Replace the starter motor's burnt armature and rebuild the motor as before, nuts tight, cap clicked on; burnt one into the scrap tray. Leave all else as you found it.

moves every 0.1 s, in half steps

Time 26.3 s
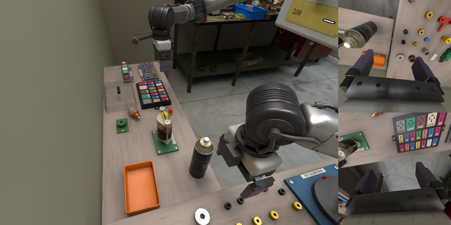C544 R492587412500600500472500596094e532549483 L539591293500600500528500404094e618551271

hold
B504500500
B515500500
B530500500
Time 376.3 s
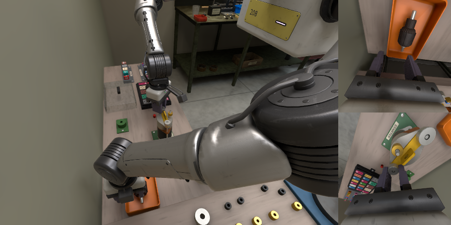C544 R492612368500600500456500410021e480528439 L474627293500600500597500524051e537532275

R501498502500508500500
R504498505500544500500
R507498509500582500500
R508498508500598500500e502516514
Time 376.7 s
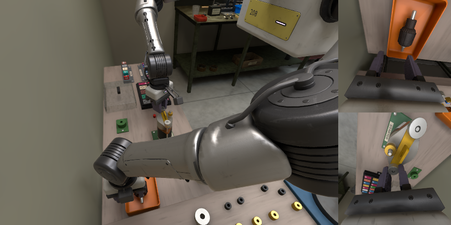C544 R492612368500600500430500429021e480530441 L474627293500600500597500524051e537532275

R510498507500604500500e503516510
R512500505500604500500e503518512
R511500503500602500500e504522513
R513500501500602500500e505524509
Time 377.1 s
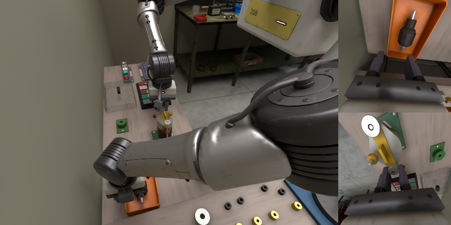C544 R495612369500600500400500499021e480534443 L474627293500600500597500524051e537532276

R512500497500602500500e505524511
R511500495500602500500e507526504
R509500495500594500510e507524504
R505500496500558500507
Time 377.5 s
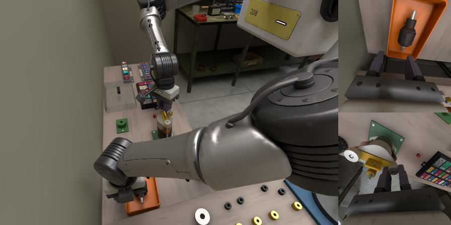C544 R497612369500600501421500562021e482539444 L474627293500600500597500524051e537532276

R502500499500520500500
hold
hold
hold
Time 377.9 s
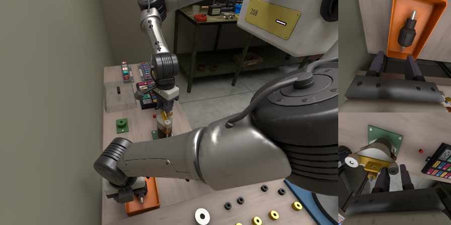C544 R497612369500600501433500574028e482540444 L474627293500600500597500524051e537532276

R498498501500494500500
R496498501500458500500
R493500504500418500500
R491500505500400500500e492472494
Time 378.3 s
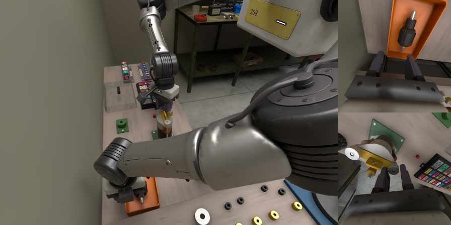C544 R497611369500600500418500558028e482538444 L474627293500600500597500524051e537532276

R488500503500398500500e492470494
R488500501500398500500e494474493
R489500499500398500500e495476491
R489500497500396500500e496478487
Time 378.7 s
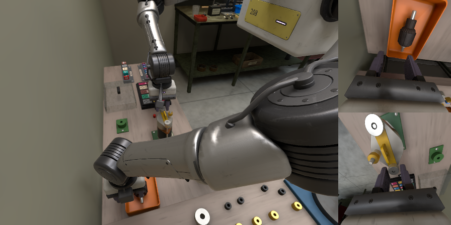C544 R494612369500600500403500474028e480532443 L474627293500600500597500524051e537532276

R490500494500396500500e497480488
R492500494500398500500e498482486
R493500491500406500472e498480486
R496500495500442500500e499490490
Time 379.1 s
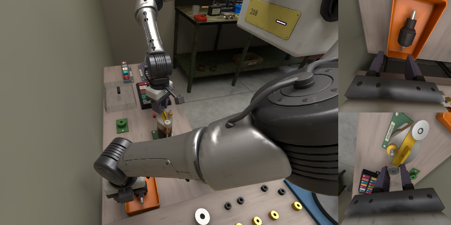C544 R492612368500600500448500415028e480528439 L474627293500600500597500524051e537532276

R499500498500480500500
R500498500500496500500
hold
hold
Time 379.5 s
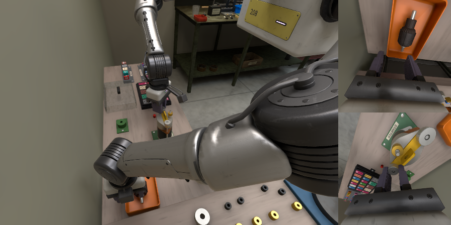C544 R492612368500600500456500410021e480527439 L474627293500600500597500524051e537532276

hold
hold
R504498505500544500500
R507498509500588500500
R508498508500602500500
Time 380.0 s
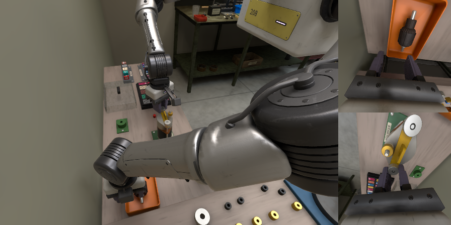C544 R493612369500600500423500436021e480529441 L474627293500600500597500524051e537532276

R510498507500602500500e502514514
R512498505500602500500e503516510
R511498503500602500500e503520512
R511498501500602500500e505522509
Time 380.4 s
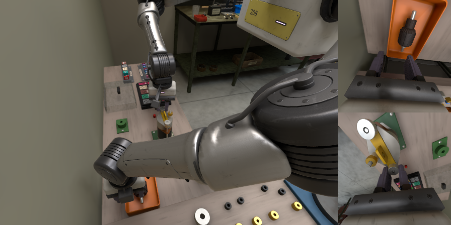C544 R495612369500600500400500508021e480534443 L474627293500600500597500524051e537532276

R512498499500602500500e505522505
R511498495500604500500e506524507
R509498495500596500510e507526504
R505498496500560500507e504514501
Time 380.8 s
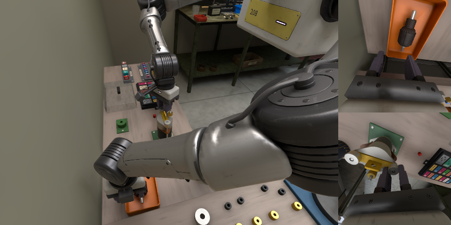C544 R497612368500600500430500572021e482539444 L474627293500600500597500524051e537532276

hold
hold
hold
hold
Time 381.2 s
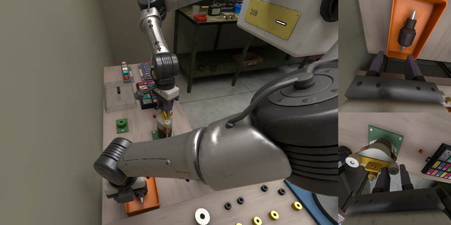C544 R497611368500600500433500574028e482540444 L474627293500600500597500524051e537532276

hold
hold
R500500500500494500500
R497500503500458500500
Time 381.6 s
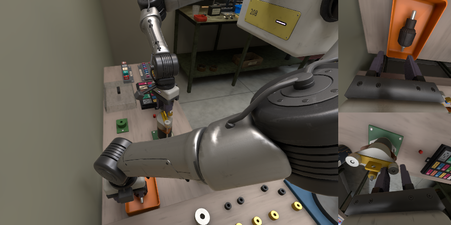C544 R497611368500600500429500570028e482539444 L474627293500600500597500524051e537532276

R493500506500418500500
R489500505500400500500
R488500503500398500500e493472496
R490500501500396500500e493470490
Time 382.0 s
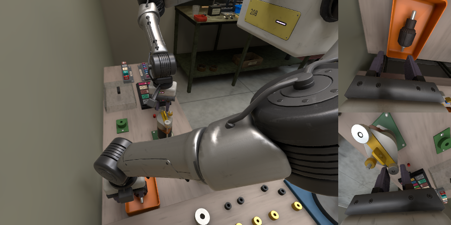C544 R495612369500600500400500503028e481535444 L474627293500600500597500524051e537532276

R489500499500398500500e495474489
R489500497500398500500e497478488
R490500494500398500500e498480484
R492500492500396500500e498480484
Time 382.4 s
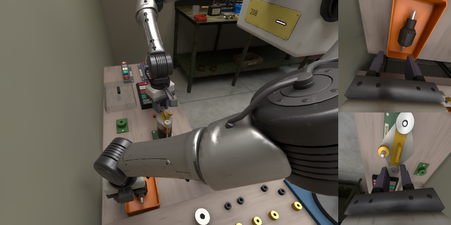C544 R493612369500600500421500439028e480529441 L474627293500600500597500524051e537532276

R493498491500404500472
R495500495500442500500
R498500499500480500500
hold
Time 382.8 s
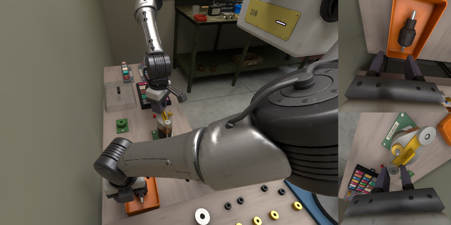C544 R492612368500600500456500410025e480527439 L474627293500600500597500524051e537532276

hold
hold
R502500501500508500500
R505500503500544500500
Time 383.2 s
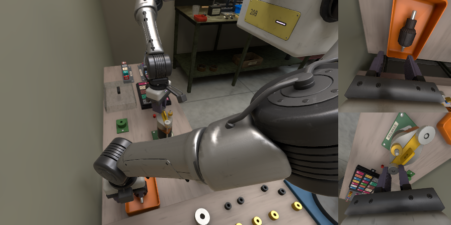C544 R492612368500600500451500413021e480528439 L474627293500600500597500524051e537532276

R506500507500582500500
R510500507500600500500e501514512
R510500506500606500500e501514512
R511500503500606500500e503520512
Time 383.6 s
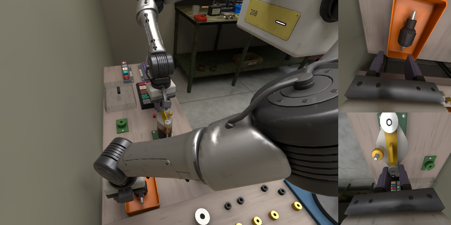C544 R494612369500600500405500470021e480531442 L474627293500600500597500524051e537532276

R511500501500604500500e505524511
R513500501500604500500e505522509
R512500499500606500500
R512500497499608498500
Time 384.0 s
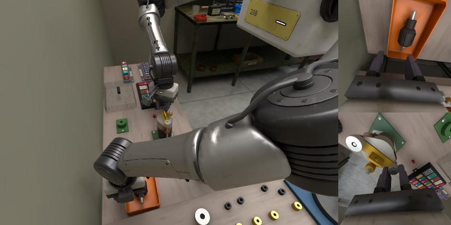C544 R496612369500600500411499545021e481536444 L474627293500600500597500524051e537532276

R509500495499600498510
R505500496500562500507
hold
hold
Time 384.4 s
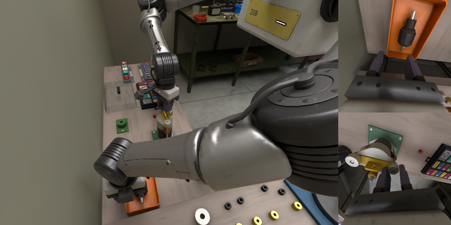C544 R497611368500600500433499574028e482540445 L474627293500600500597500524051e537532276

hold
hold
R500500500500494500500
R496500501500458500500e495482495
